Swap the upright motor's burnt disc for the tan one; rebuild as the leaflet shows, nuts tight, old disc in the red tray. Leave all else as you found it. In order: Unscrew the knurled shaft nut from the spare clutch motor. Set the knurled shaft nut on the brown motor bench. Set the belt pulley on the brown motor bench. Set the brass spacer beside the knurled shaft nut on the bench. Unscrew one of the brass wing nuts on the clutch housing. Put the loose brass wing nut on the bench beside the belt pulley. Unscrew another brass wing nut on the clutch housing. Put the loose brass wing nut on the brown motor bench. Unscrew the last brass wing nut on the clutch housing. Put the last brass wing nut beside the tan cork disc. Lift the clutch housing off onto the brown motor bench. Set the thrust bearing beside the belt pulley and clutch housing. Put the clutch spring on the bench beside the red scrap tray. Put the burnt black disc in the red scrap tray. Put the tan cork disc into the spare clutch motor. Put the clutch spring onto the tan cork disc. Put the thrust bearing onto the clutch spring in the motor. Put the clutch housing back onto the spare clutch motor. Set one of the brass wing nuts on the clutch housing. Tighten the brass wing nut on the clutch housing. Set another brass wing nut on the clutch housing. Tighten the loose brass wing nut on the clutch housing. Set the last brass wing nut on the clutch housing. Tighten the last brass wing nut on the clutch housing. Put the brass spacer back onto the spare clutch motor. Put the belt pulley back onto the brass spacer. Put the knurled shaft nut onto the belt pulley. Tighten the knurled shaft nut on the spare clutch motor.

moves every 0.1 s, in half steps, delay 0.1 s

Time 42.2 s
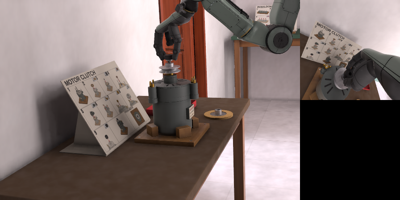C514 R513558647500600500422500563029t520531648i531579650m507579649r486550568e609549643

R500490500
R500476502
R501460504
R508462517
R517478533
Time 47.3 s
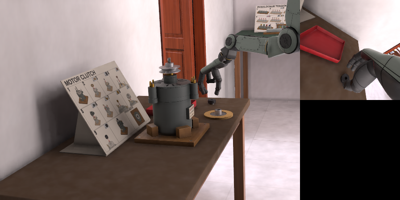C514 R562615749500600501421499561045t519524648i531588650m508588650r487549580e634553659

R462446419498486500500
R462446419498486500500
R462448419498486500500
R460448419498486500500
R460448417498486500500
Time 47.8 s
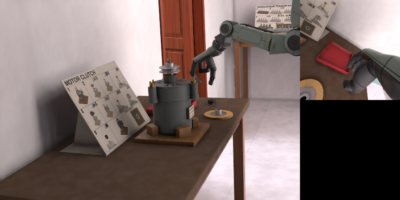C514 R553601729500600501415500552045t519524648i531588650m508588650r487549580e637554653

R462448419498486500500
R462448419498486502500
R462448419498486502500
R462448417498486500500
R460446417498486500500
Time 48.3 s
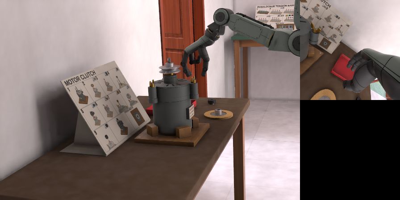C514 R542586707500600501409499541045t519524648i531588650m508588650r487549580e639554651

R460446419498486500500
R460448419496486499500
R460448419496486499500
R460446419498486500500
R462446419498486500500
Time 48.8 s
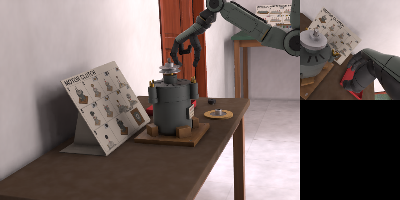C514 R531571684500600501404500529045t519524648i531588650m508588650r487549580e632554652

R462446417498486500500
R460446419498486500500
R460448419498486500500
R461450421498486500500
R465454426498486500500
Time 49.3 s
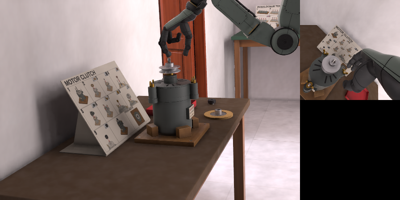C514 R520556662500600501401500516045t519524648i531588650m508588650r487549580e618552652

R471474439498490502500
R479502454498492502500
R488536474
R496560489
R500560500
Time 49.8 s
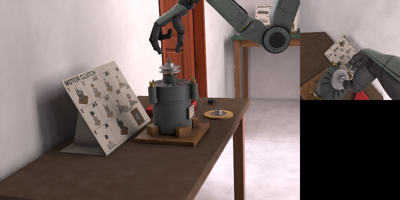C514 R513554647500600500400500507045t519524648i531588650m508588650r487549580e611550649

R502544502
R500522500
hold
hold
Rt500501500i499498500m500498500
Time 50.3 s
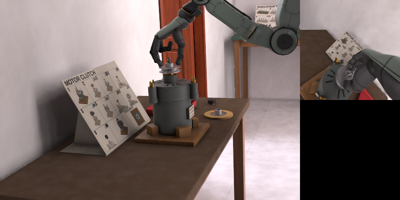C514 R513563647500600500400500508045t519524648i531588650m508588650r487549580e617551649

Rt500505500i499495500m500494500
Ri500495500
Rt500504500i500495500m500494500
Rt500504500i500495500m500494500
Ri500495500m500494500
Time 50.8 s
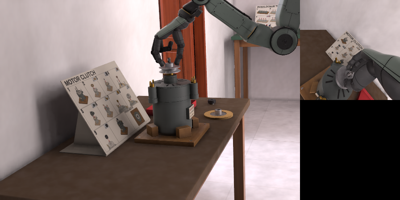C514 R513563647500600500400500508033t519529648i531582650m508581650r487549580e617551649

Rt500504500i500495500m500494500
Rt500504500i500495500m500498500
Rt500499500i500495500m500500499
Rt500501500i500499500m500498499
Rt501512497i499495498m500492497r500500498
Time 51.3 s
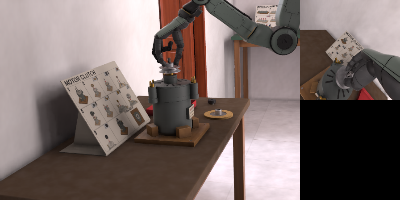C514 R513563647500600500400500508026t519531649i531575650m508577650r487549580e617551649

Rt502523494i498491497m500488496r500500496
Rt502523493i498490496
Ri499490497m499488496r500500496
Ri499489497r500500497
Rt502522494r500500497
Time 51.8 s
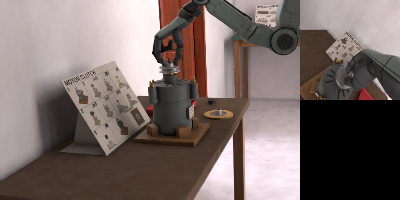C514 R513563647500600500400500508022t520534648i531575650m508575650r487549575e617551649

Rr500501497
R500496500
R500478500m500489495r500501497
R500456500
R500432500t502525492i498488496m500487494r500501497
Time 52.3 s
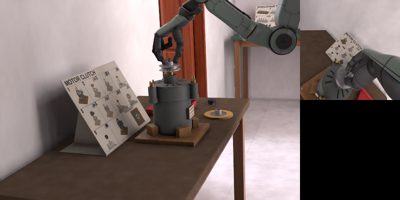C514 R513560647500600500400500508022t520534649i531574650m507575650r487550570e616551649

R500420498t502528490i498487495m500486494
R499430482t503531489i497485494m500485493r500501498
R496452459r500501499
R494484430i497486495
R493514412
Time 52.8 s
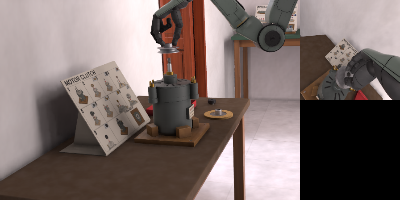C514 R512544640499600500400499508022t520534649i531574650m509575650r486551567e605548647

R494536406
R494548408
R493558414
R494564420
R494568420
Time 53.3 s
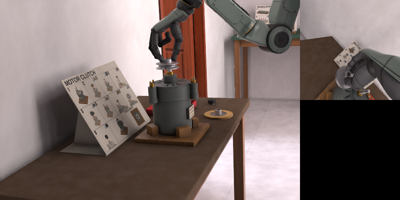C514 R510559613500600500400500508022t520534649i530574650m509575650r486552567e609548638

R494568420
R496568420
R494568420
R494566420
R494566420
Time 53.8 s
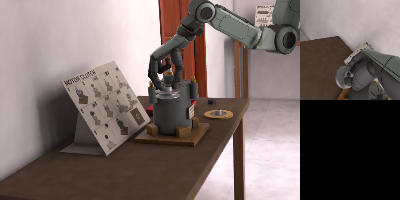C514 R508576593500600500400500508022t520534649i530574650m509575650r486552567e610548633

R494568422
R494566420
R494566420
R492566420
R494566422
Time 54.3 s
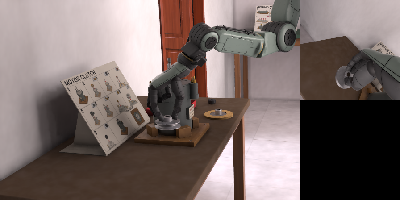C514 R506595571500600501400500508022t520534649i530574650m509575650r486552567e607545624

R493562426
R494558434
R495552443
R495550453
R497552469
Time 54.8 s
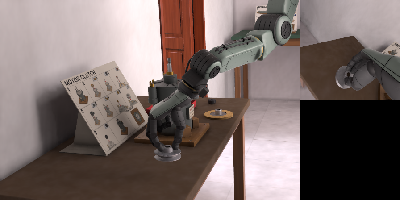C514 R505612552500600500400500507022t520534649i530574650m509575650r486552567e599537611

R497554481
R497548491
R498540498t502525492i499489497m499488495
R500524502t501510498i499496499m499495498
Rt500499500i499500500m501500500
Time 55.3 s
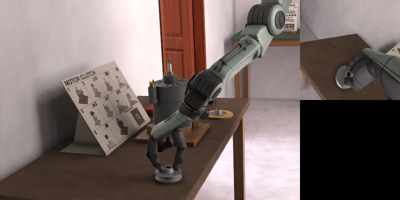C514 R505626548500600500400500507022t520534649i531574650m508575650r486552567e591528602

R499500504500500500500i499501500m500501500
hold
Rt500500499i500501500m500501500
R500500500t500498500i500502500m500503500
Rt500495500i500507500m500508500r500499503
Rt500494500i500507499r500497507
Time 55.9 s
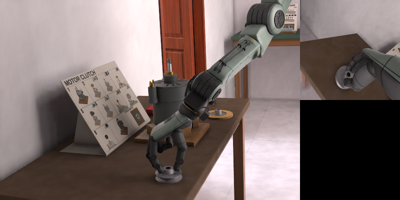C514 R504626548500600500400500507028t520530648i530577650m509578650r486552567e591528602

Rt500498500i500505500r500497508
Rt500501500r500499507
Rr500500505
hold
Rr500500502
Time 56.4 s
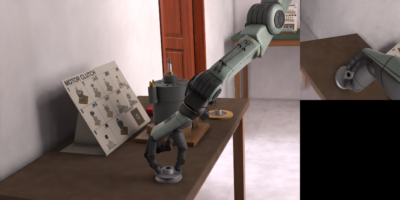C514 R504626548500600500400500507038t520527649i530584650m508585650r487549578e591528602

hold
R500498500
R500480500
R500460502
R502452514
R504450525
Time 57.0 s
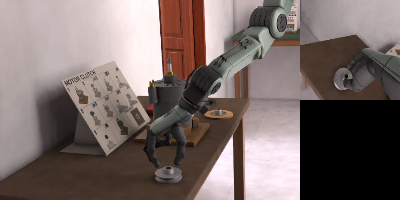C514 R504620548500600500400500507038t520528649i530584650m508585650r487549579e593531605

R503450531t500501500m500499499
R504450541
R505452557
R505452572
R506448580
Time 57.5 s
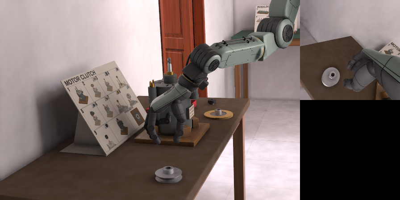C514 R506604563499600500400499507036t520528649i530584650m508584649r487549579e604542619

R507444586
R507442588i500499500
R507442588
R507442588t500504500i500497500m500499500r500500499
R507442588t499500500i500499500m500501500r500500501
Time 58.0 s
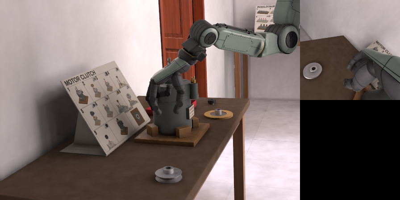C514 R508588586499600499400499507035t520529649i530582650m508583649r487549579e612548632

R507442588t499500500m500499500r500500501
R507442588
R507442588
R505440588t500501500
R505442588
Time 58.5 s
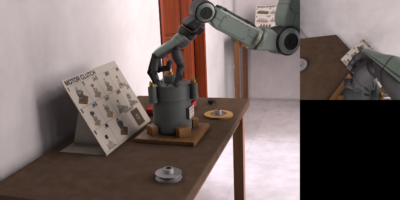C514 R510571611499600499400499507034t519530649i530582650m508583649r487549580e614550639

R507442588t501500500i500499500m500501500
R507440588t500501500m500499500
R505440586
R505442586t500504499i500498499r500500499
R506448582t500501500i501500500
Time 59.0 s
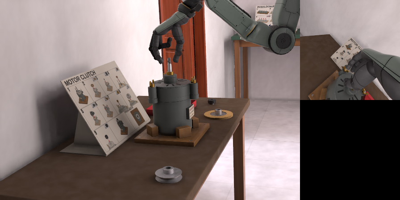C514 R512556632499600499400499507032t519531649i530581650m508582649r487549580e612550644

R503466571t500499500
R504492555i500501500
R501530533r500500501
R500562514
R501578504
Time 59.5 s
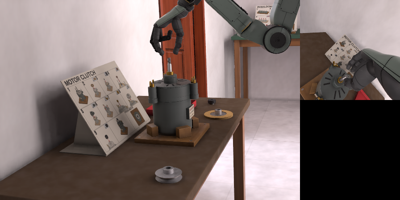C514 R513555647500600500400500507032t519531648i531581650m508582649r487549580e611550649

R502576500
R500560500
R500542500
R500520500
hold
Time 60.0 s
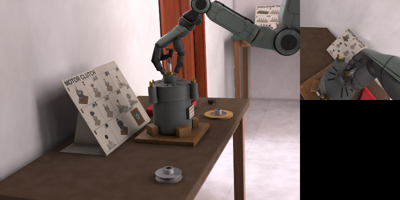C514 R513572647500600500400500507032t519531648i531581650m508582649r487549580e620552649

hold
R500500500t500502500i500499500m500499500
Rt500504500i500496500m500496500
Rt500504500
Rt500504500i500496500m500496500
Rt500504500i500496500m500496500
Ri500496500m500496500
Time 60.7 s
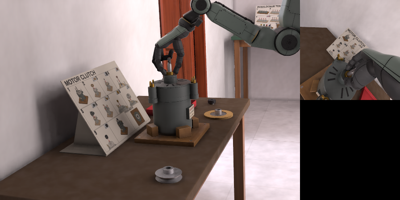C514 R513571647500600500400500507024t519535648i531577650m508577649r487549580e621552649

Rt500498500i500496500m500496500
Ri500501500m500499500
Rt500506499i500499500r500500499
Rt501512498i499497499m500497499r500500496
Rt501515496i499494498m499495497
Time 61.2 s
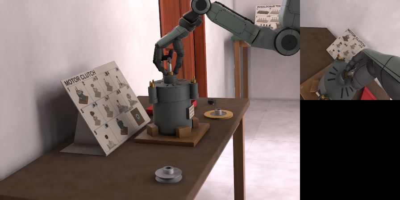C514 R513571647500600500400500507019t519536649i531574650m508574650r487549579e621552649

Ri499494498m499494497r500500496
Rt501513496i499493498m500493497r500500497
Rm500494498r500500497
Rr500500497
Rr500501497
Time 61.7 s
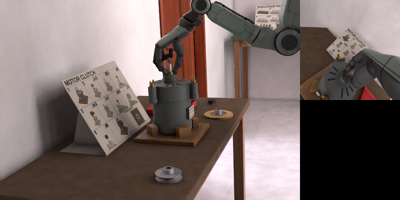C514 R513571647500600500400500507017t520537648i530573650m508573649r487549574e621552649

hold
R500494500r500501497
R500474500
R500450500r500501497
R500430500
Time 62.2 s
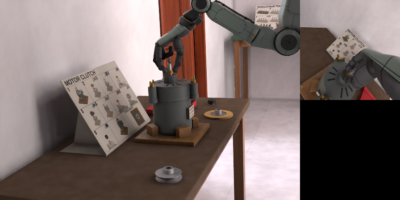C514 R513569647500600500400500507017t520537648i530573650m508573649r487550569e620552649

R502422502
R505428509
R513448518
R527484536500502498500
R541518553
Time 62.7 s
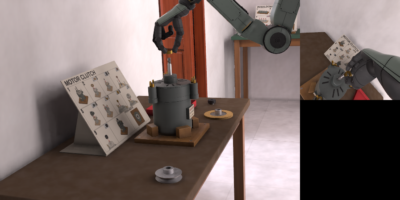C514 R514551649500600500400500508017t520538648i530573650m508573649r486551567e611550650

R549540566500504500500
R554552571500504500500
R554556571500504500500
R552558571500504500500
R552558571502504498500
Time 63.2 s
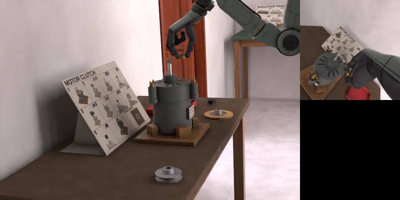C514 R528561666499600499401500511017t519538648i530573650m508573649r486551567e627553652

R552560571502506498500
R552560569
R552560569500504500500
R552560571502504500500
R552558571502504500500
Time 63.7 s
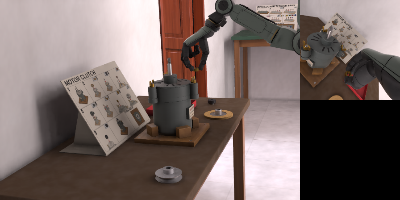C514 R542578686500600499401500515017t519538648i530573650m508573649r487551567e642554648

R552558569502506500500
R550560568502506498500
R550560568502504498500
R550560568502504498500
R552560571500504498500
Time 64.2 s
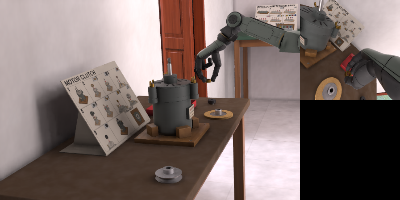C514 R558596707500600500402500519017t519538648i530573650m508573649r486551567e646554644

R552558571500504500500
R552558571502504500500
R550558568502504498500t500513497i499493498r500501500
R549560566502506498500
R542562557
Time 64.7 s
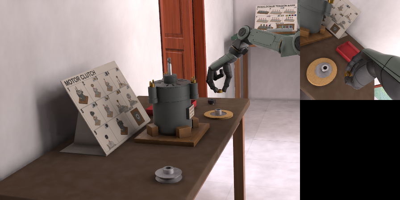C514 R572612725499600499402499522017t519538648i530573650m508573649r486551567e642554647

R529562539502502498500
R515560520
R505552507
R500538502t501509498i499496499m500496499
R498520500t500502500i500499500m500499500
